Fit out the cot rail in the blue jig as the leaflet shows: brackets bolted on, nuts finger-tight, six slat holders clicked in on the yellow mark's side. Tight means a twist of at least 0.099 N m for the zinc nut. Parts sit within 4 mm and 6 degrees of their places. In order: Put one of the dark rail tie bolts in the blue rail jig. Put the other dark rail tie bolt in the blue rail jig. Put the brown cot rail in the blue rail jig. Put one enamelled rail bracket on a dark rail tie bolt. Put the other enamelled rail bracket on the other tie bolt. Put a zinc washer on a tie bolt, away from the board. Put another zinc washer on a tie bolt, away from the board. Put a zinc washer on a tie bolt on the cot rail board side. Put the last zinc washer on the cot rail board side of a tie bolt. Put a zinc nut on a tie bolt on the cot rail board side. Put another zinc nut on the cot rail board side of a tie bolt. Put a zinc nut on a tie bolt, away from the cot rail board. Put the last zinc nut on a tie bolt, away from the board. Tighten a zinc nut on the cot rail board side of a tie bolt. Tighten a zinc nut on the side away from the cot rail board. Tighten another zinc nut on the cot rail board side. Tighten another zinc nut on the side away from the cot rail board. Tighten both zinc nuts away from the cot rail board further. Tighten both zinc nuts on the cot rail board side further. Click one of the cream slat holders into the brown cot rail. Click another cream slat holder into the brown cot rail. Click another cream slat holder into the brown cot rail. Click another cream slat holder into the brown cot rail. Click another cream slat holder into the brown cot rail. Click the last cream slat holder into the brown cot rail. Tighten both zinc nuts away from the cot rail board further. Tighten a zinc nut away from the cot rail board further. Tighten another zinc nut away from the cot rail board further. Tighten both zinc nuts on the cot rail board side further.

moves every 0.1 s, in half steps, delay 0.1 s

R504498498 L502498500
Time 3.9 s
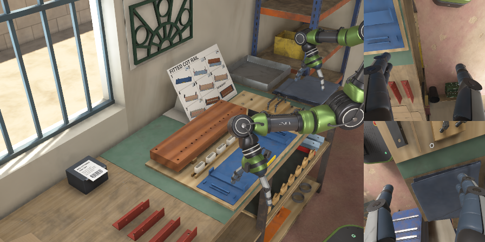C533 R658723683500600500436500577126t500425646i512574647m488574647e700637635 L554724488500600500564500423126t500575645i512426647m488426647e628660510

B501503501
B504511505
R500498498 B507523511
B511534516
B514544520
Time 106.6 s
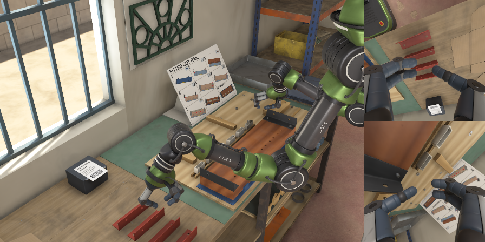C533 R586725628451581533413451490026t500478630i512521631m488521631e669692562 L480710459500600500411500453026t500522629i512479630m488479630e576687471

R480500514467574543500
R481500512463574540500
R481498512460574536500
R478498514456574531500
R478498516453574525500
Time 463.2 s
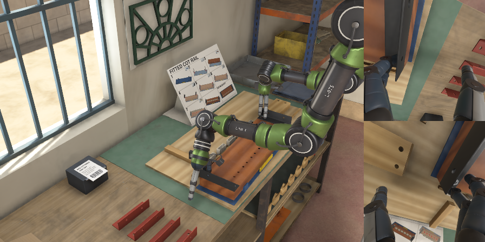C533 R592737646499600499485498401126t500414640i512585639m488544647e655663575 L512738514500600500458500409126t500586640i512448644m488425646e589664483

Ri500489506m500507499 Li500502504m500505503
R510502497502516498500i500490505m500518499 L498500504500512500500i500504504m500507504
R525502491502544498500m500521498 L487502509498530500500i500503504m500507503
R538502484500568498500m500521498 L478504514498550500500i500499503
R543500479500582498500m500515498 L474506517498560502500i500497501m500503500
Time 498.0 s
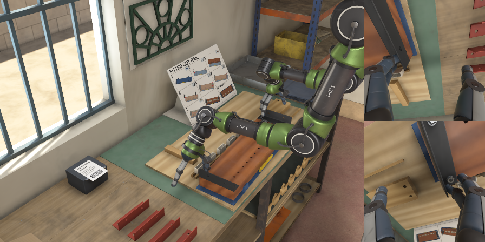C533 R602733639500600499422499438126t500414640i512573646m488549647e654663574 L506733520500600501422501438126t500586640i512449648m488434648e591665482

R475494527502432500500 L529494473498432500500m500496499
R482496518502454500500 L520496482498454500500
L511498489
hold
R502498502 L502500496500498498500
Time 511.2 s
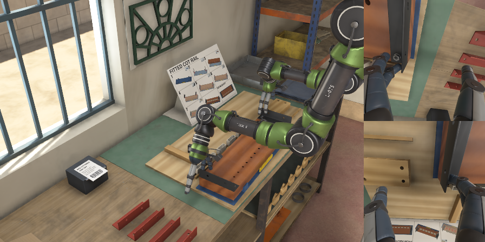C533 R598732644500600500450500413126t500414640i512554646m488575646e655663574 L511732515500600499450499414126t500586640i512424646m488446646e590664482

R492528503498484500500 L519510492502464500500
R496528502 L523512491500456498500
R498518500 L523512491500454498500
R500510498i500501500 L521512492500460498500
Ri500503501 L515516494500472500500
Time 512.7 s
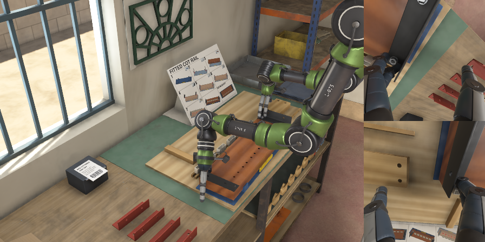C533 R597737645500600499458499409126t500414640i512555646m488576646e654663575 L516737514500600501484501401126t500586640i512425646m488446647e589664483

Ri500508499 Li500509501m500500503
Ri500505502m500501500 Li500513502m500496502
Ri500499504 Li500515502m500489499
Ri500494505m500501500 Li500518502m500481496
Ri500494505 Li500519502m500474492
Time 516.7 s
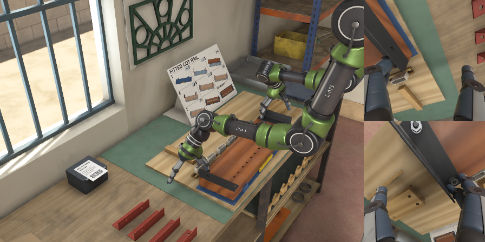C533 R604737636499600500406499465126t500414640i512572647m488552647e653663575 L504737524501600500406501465126t500586640i512447647m488427647e590664482

R504498498
Rm500496500 Li500519499
R502496500m500496502 L496496498500500502500
R502490502500496500500m500495504 L499490494500494502500
R499482508500486500500m500492505 L499482490500486502500
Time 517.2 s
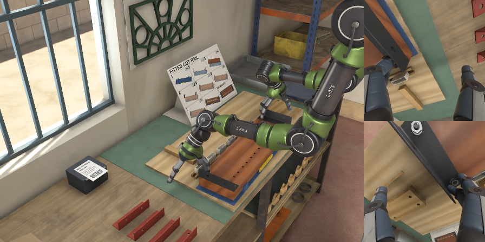C533 R605737635500600500406500466126t500414640i512572647m488553645e653662575 L504737524501600500406501465126t500586640i512449647m488427647e590664482

R494476517500468500500m500491505 L504474480500468502500i500517500
R487476525500448500500m500492503 L512474469500450500500
R481480530502432500500m500492500 L518478462500434500500
R476484534502424500500m500496498 L525484459498426500500
R475490529502426500500m500505496 L528490463498426500500
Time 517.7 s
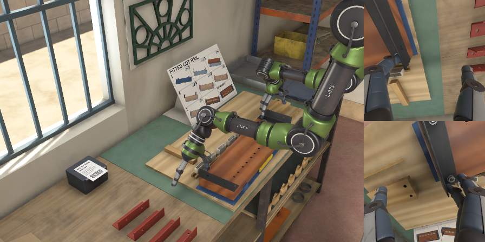C533 R602733640500600499422499438126t500414640i512572647m488550650e654663575 L506733520500600501422501437126t500586640i512452648m488427647e591665482

R475494525502434500500m500509494 L528494469498432498500
R482498516502454500500m500509494 L519496478498454498500
R489498507m500502498
Rm500497501
Rm500495503
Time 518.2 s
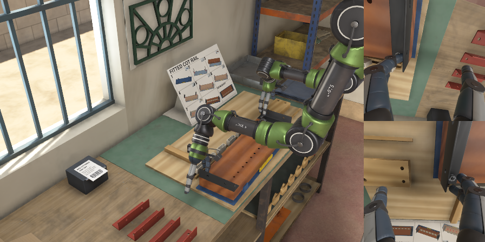C533 R598732644501600500450500414126t500414640i512572647m488557644e655663574 L510732516500600501450501413126t500586640i512454648m488427647e590664482

hold
R502498496
Li500491501m500506500
Li500492501
Li500490501m500506500
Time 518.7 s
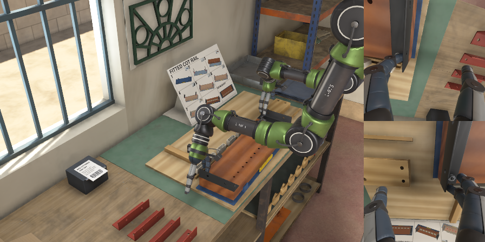C533 R598732644500600500450500414126t500414640i512572647m488553646e655663574 L510732516500600500450500413126t500586640i512451648m488430647e590664482

Li500489500m500508500
Li500489499m500509500
Li500488499m500509500
Li500489498m500508500
Li500490498
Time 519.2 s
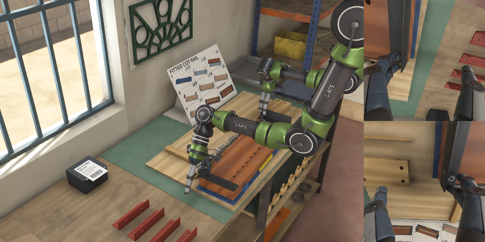C533 R598732644501600500450500414126t500414640i512572647m488553646e655663574 L510732515500600500450500413126t500586640i512434648m488442647e590664482

Li500491498
hold
Li500497499
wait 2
Ri500494500m500505502
Rm500506501
Ri500493500m500507501
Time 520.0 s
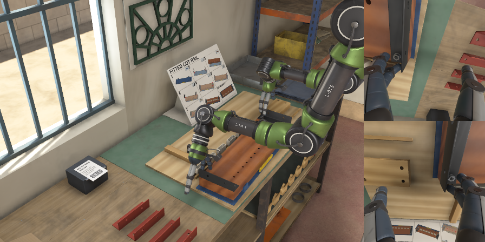C533 R598732644501600500450500414126t500414640i512571647m488554647e655663574 L510732515500600500450500413126t500586640i512424646m488446647e590664482

Ri500492500m500508500
Ri500491500m500508500
Ri500491500m500508500
Rm500508499
Rm500508499
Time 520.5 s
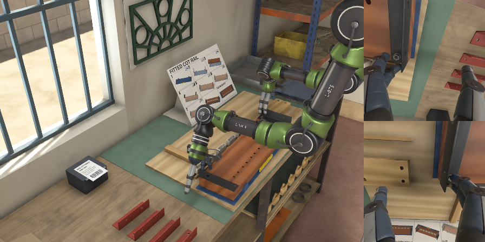C533 R598732644501600500450500414126t500414640i512558647m488566647e655663574 L510732515500600500450500413126t500586640i512424646m488446647e590664482

Rm500508498
hold
hold
R496504502500488502500m500501500 L506510497500492502500
R489510505500476502500 L511520495500484502500
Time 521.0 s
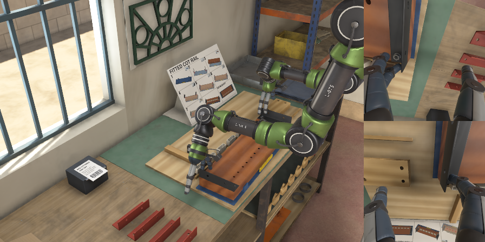C533 R598732644500600500450500414126t500414640i512555647m488576646e655663574 L510732515500600500450500413126t500586640i512424646m488446647e590664482

R485514506500468502500 L511530495500484502500
R483516506500466500500 L506530497500488500500
R487520505500474500500 L504520496
R494524501500484500500 L502510498
R498518500
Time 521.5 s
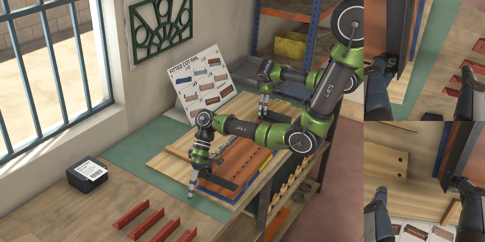C533 R595735645500600499468500405126t500414640i512555647m488576646e654663574 L511737515500600500458500409126t500586640i512424646m488445647e589664483

Ri500500499 Lm500501500
Ri500501499
R500504498502500500500 Lm500501500
Ri500502500
Lm500502501
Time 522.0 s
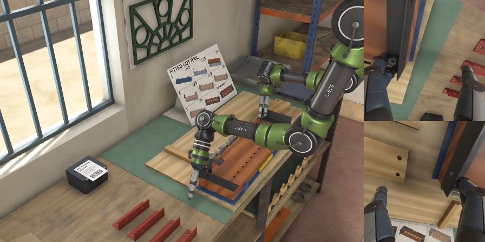C533 R595737645500600499471499404126t500414640i512554646m488576646e654663575 L512737515500600501458501409126t500586640i512424646m488446646e589664483

R500502498i500502501 Li500505501m500495502
Ri500502502 Li500507501m500497502
Ri500502503 Li500507501m500498502
Li500508501m500496502
Li500511502m500494501
Ri500503500 Li500513502m500490500
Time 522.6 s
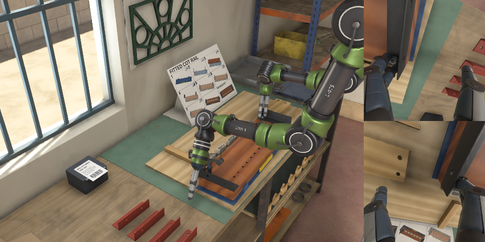C533 R595737646500600499471499404126t500414640i512554648m488576646e654663575 L512737515500600501458501409126t500586640i512429646m488445648e589664483

Ri500503498 Li500515502m500485497
Ri500503496 Li500517502m500480495
Ri500504495 Li500520503m500476493
Ri500503496 Li500524503m500475491
Li500526503m500475490
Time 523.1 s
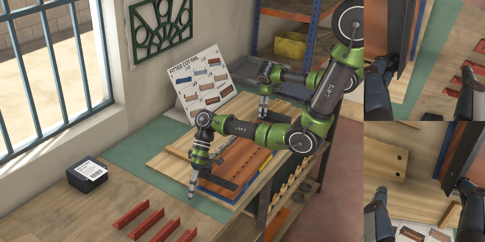C533 R595738646500600499471499404126t500414640i512554644m488576646e654663575 L512737515500600502458502409126t500586640i512434646m488438649e589664483

Ri500503501 Lm500475490
Ri500499504
Ri500492505 Li500514501m500505504
Ri500504502m500495500 Lm500513507
Ri500507501m500493501 Lm500514507
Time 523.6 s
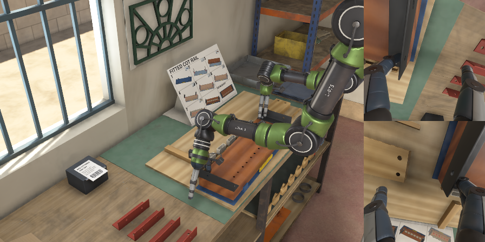C533 R595737645500600499471499404126t500414640i512554646m488576646e654663575 L512737515501600502458502409126t500586640i512450648m488416641e589664483

Ri500512499m500493501 Lm500510504
Ri500517497m500490501
Ri500521495m500488502
Ri500525493m500488502
hold
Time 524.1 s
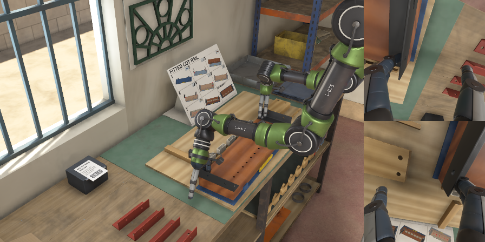C533 R595737646500600499471499404126t500414640i512556647m488570645e654663575 L512737515501600501458502409126t500586640i512451648m488429647e589664483

Ri500525492
Ri500525492
hold
Ri500525492
hold
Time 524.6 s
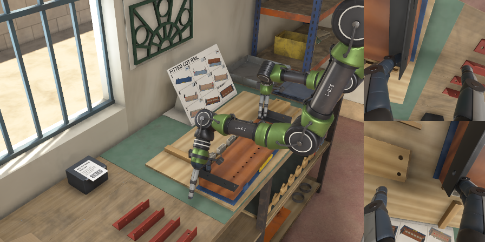C533 R595737646500600499471499404126t500414640i512557646m488571645e654663575 L512737515501600501458502409126t500586640i512451648m488429647e589664483

hold
R512502487502526500500 L490506501498522502500
R522502482502550500500 L479506506498542502500
R531504475500570500500 L472506513498558504500
R532504469500576498500 L472506515498562504500
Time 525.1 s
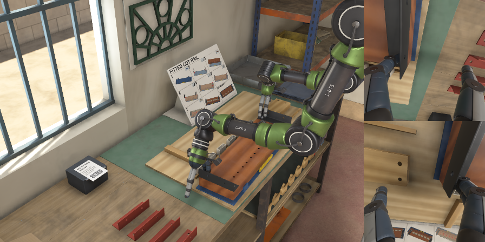C533 R597737645499600500456499410126t500414640i512557646m488571645e654663575 L510737517501600502445502416126t500586640i512452648m488429647e589664483

R530504465500578498500 L474506519498564504500
R527502461500578498500i500511499 L473506523498564504500
R521502456500578498500i500513499 L475506525498564504500
R517502456500574498500i500515498 L477506526500562504500
R510500465500556496500i500520496m500497500 L484502518500548504500
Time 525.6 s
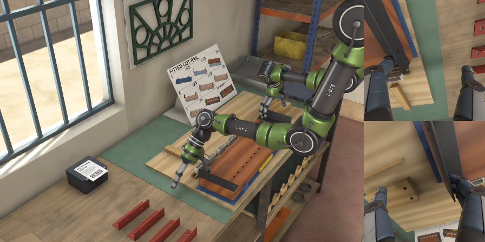C533 R604737639498600500415498448125t500414640i512554647m488561648e654663575 L505737522502600500414501449126t500586640i512450648m488429647e589664483

R505498476498534496500i500525493m500498500 L489498511500530504500
R499498488i500525492
Ri500525492 L494498499500506504500
R494498495500502500500i500525492
R494498495i500525492
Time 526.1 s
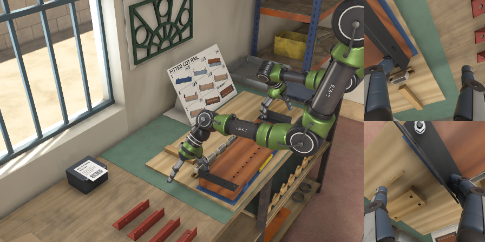C533 R606737636500600500406499466126t500414640i512558647m488561647e654663575 L504737524501600500406501465126t500586640i512449648m488429647e590664482

Ri500525492 L496500496
hold
Ri500522493m500504501
Ri500521493m500501502
Ri500520494m500498503
Ri500518495m500499503
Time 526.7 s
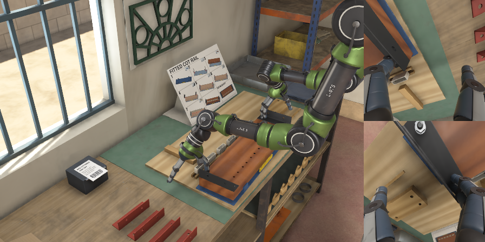C533 R606737636499600500406499466126t500414640i512560646m488561649e654663575 L504737524500600500406500466126t500586640i512449648m488429647e590664482

Ri500516496m500502501
Ri500514497m500508499
Ri500512497m500516495
Ri500510498m500523492
Ri500507499m500525490
Ri500505500m500525490
Ri500502501m500525490
Ri500498501m500525490
Ri500496501
